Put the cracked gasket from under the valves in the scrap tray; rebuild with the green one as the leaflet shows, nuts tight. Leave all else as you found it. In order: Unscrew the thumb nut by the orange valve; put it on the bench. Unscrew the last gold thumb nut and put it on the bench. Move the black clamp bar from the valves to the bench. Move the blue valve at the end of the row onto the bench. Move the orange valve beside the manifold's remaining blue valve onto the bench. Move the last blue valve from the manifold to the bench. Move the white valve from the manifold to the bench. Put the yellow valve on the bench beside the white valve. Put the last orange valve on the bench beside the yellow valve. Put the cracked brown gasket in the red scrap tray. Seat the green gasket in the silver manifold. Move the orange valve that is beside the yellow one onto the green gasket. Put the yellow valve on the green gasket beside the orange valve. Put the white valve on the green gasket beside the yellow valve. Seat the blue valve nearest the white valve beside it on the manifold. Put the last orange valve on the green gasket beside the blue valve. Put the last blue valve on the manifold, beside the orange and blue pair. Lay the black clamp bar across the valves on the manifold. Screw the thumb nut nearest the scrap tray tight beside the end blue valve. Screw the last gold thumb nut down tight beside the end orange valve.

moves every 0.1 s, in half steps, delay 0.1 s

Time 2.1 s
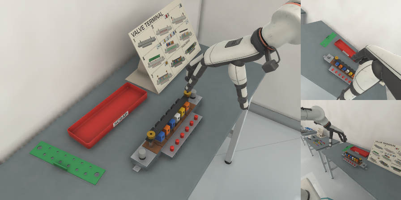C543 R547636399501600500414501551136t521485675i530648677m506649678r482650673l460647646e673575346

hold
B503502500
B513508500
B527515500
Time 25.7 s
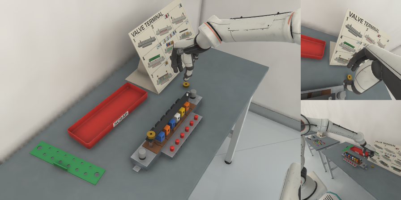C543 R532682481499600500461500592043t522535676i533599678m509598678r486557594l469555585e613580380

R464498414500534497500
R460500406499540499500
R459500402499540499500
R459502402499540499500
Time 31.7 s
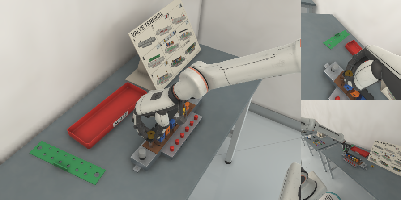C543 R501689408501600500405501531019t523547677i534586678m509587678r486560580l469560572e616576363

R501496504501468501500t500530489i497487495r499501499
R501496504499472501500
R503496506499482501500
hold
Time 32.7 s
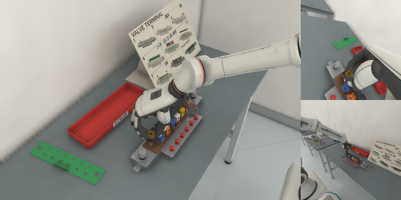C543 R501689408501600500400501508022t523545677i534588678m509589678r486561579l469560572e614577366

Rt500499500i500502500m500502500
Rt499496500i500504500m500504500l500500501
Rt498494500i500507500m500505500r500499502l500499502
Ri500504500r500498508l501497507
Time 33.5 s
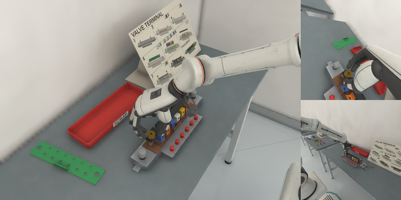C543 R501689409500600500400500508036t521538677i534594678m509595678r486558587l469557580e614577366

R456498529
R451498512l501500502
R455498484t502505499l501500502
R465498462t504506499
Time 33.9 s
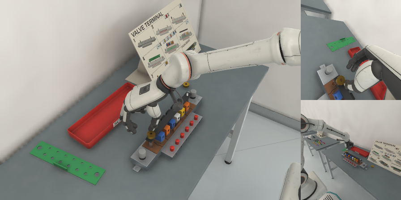C543 R491689414501600500400501508039t518535677i534594678m509595678r486557594l469557582e606580370

R491496449500500503500l500499502
R523500449t507501500
R545498469t504497500l501499501
R554500494t502494501
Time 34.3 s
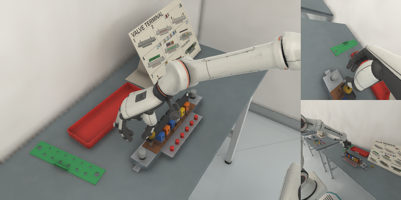C543 R491688405500600500400500508027t523546675i534594678m509595678r486557594l469556584e607579367

R546500520t499491502
R531500539t496490502
R505500547t492492501
R481498545t491498500
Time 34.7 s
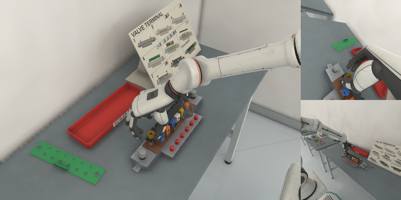C543 R498689409500600500400500508039t528534677i534594678m509595678r486557594l470555585e612577366

R462500527t492503499
R452498504t496506499
R459498473t499506499
R479496451t502506500
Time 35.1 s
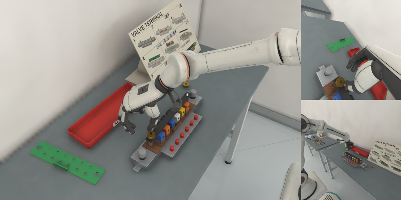C543 R490689414501600500400501508039t516535676i534594678m509595678r486557594l470555585e606580370

R509498448t505504500
R536500456t507500501
R552500479t507495502
R555502504t504488503
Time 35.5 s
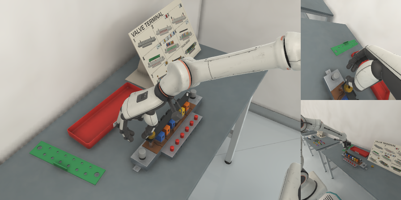C543 R492688405500600500400500508023t521551674i534594678m509595678r486557594l470555585e608579367

R541500530t499485503
R519500547t495486502
R494500549t492492501
R472498537t492499500
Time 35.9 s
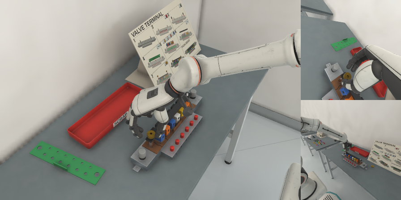C543 R498688411500600500400500508042t526532678i534594678m509595678r486557594l470555585e612577367

R456498511t495503499
R452498487t498505499
R469498463t501506499
R492496447t505508499
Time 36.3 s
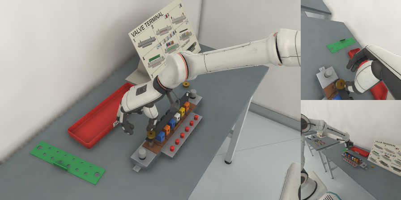C543 R489688413501600500400501508041t514532677i534594678m509595678r486557594l470555585e605580370

R523498449t508505500
R545500464t510498501
R554500494t507493502
R553500519t503487503
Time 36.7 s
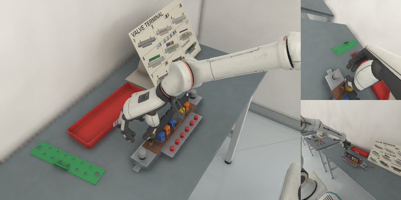C543 R493688404500600500400500508026t524548675i534594678m509595678r486557594l470555585e609578366

R531500539t497488502
R508500550t493490502
R481500545t492497500
R462500527t493503500
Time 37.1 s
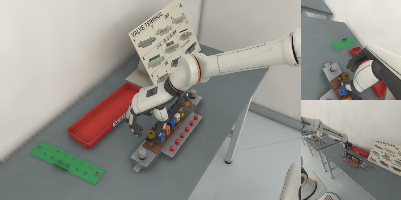C543 R497688412500600500400500508043t525530678i534594678m509595678r486557594l470555585e611578367

R455498498t496506499
R459496473t499507499
R481496455t502509499
R506498445t507508499
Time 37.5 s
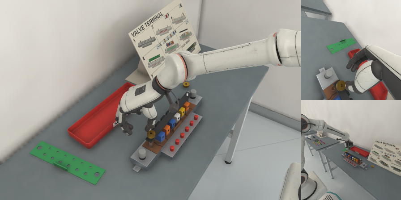C543 R488688412501600500400501508038t514536676i534594678m509595678r486557594l470555585e605580370

R534500455t509502500
R552500477t508495502
R559500508t504490503
R558500531t499488503
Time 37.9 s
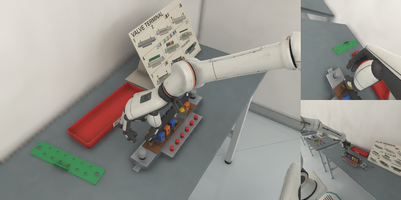C543 R495688404500600500400500508027t526547675i534594678m509595678r486557594l470555585e610578366

R540500529t496489502
Rt494494500
R506500500t497500499
Rt498503499
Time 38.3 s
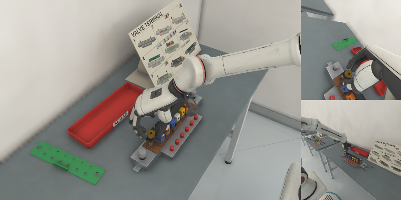C543 R501688409500600500400500508039t523535677i534594678m509595678r486557594l470555585e614577365

hold
hold
R485498519
R466498537
R456500532
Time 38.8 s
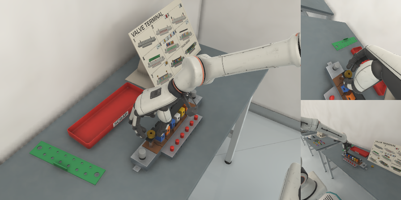C543 R500688410500600500400500508036t522538677i534594678m509595678r486557594l470555585e613577366

R453498511t500503500
R457496483t501505499
R466496460t503506499
R492496450
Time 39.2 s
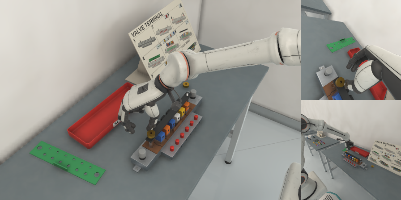C543 R490688413501600500400501508037t517536677i534594678m509595678r486557594l470555585e605580370

R519500450t506501501
R541500468t504498501
R553500489t503494502
R547500516t500491502
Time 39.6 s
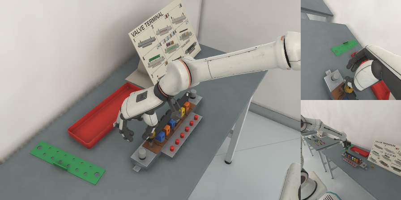C543 R491688404500600500400500508027t524547675i534594678m509595678r486557594l470555585e609578366

R535500535t496490502
R512500546t493492501
R490498548t492496500
R468500530t495502499
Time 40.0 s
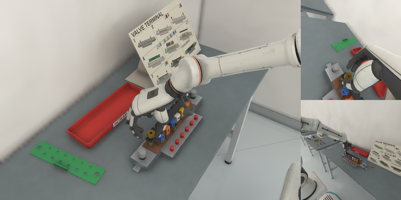C543 R498688410500600500400500508040t524533678i534594678m509595678r486557594l470555585e612577367

R457500510t497504499
R458498484t500504499
R469496463t501504499
R495496453t503503500
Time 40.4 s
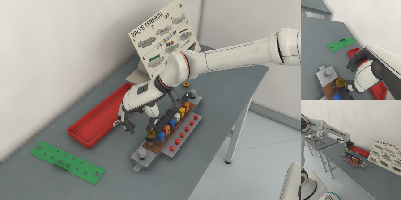C543 R490688413501600499400501508038t518536677i534594678m509595678r486557594l470555585e605580370

R520498451t505500501
R542500466t505496501
R554502488t503493502
R556500516t499492502
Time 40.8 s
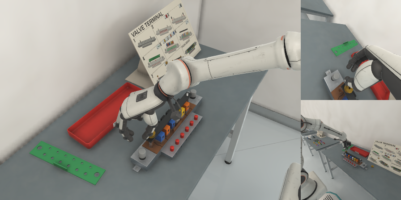C543 R492688404500600500400500508029t524544676i534594678m509595678r486557594l470555585e609578366

R550498530t497494501
R532498525t496497500
R514500509t498500500
Rt499502499
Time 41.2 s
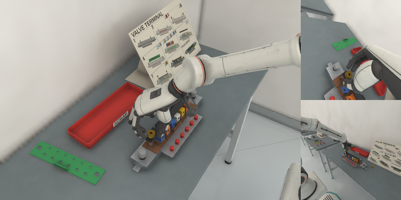C543 R501688408499600500400499508038t522536677i534594678m509595678r486557594l470555585e615577365

hold
Rt500505500i500498500m500497500
Rt500505500i500495500m500495500
Rm500495500
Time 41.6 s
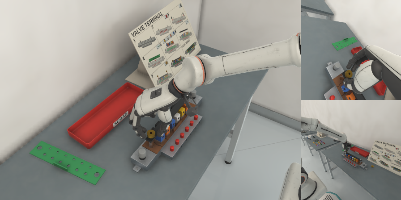C543 R501688409500600500400500508035t521538676i534594678m509594678r486557594l470555585e614577365

Rt500505500i500495500m500495500
Rt500504500i500495500m500495500
Rt500504500i500495500m500495500
Rt500502499i499499499m500499499
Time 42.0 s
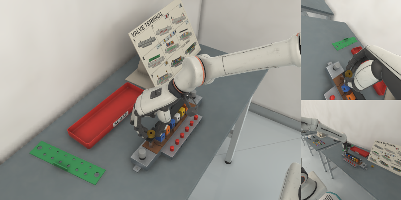C543 R501688409500600500400500508024t521543677i534588678m509588678r486557594l470555585e614577365

Rt500508498i499498499m499497498r500501497l500501498
Rt501512496i499496498m499495497r500500496l501500496
Rt501513497i499495499r500500496l501501496
R503496500t501512497i499493498m500494498r500500496l501501496
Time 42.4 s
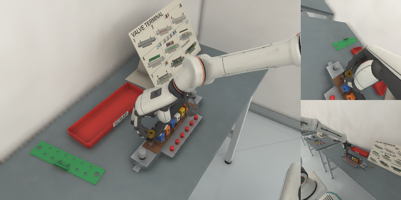C543 R501688408500600500400500508022t521545676i534588678m509587678r486557592l470556583e614577365

R503484500r500500496l501501496
R500474503500502500500r500501496
R484470515500510500500r500501496l500501497
R466476528500520500500r500501496l500501497
